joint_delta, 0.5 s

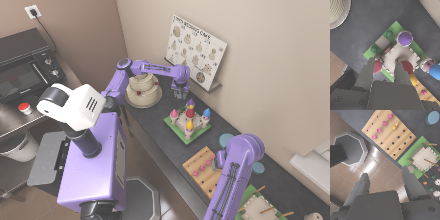R joints 106 29 106 81 -24 -137 27, 521 -97 419, 2 13 -99, 99 -12 1, 67. L joints 90 80 104 115 -46 -133 148, 446 397 278, 7 18 -98, 91 -40 -1, 42. Torso joints 764. Base. Camera 289 -314 1073, 5 61 -79, 99 -11 -2

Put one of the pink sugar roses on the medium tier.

R501500499499502499500500 L544188441257464510558500 B500500500
